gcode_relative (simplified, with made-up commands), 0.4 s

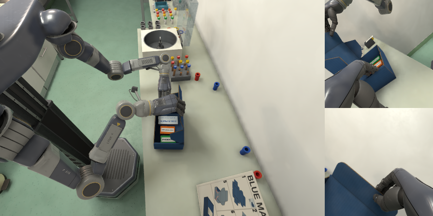R 550 37 278, 61 18 -77, 74 22 64, 0, tips 16 41 123, 20 54 126, 4 51 124, -13 48 122, -27 50 110. L 459 247 69, 2 -30 -96, -2 96 -30, 96, tips 15 12 123, 21 -105 124, 3 -106 125, -13 -107 122, -28 -105 102. Base. Camera 499 -353 838, -3 57 -82, 100 5 0

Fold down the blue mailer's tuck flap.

T1 G91 G1 X-18.2 Y-0.5 Z-22.8 A3.2 B-10.3 C-0.4 S0.3
T1 M100 (thumb) 2.4 1.3 -0.6
T1 M100 (index) -0.4 1.6 0.7
T1 M100 (little) 0.7 -2.7 -0.9
T2 G91 G1 X-0.4 Y-0.1 Z0.3 A0.0 B0.0 C0.0 S88.4
T2 M100 (index) 0.6 -1.8 0.0
T2 M100 (middle) 1.4 0.6 -0.1
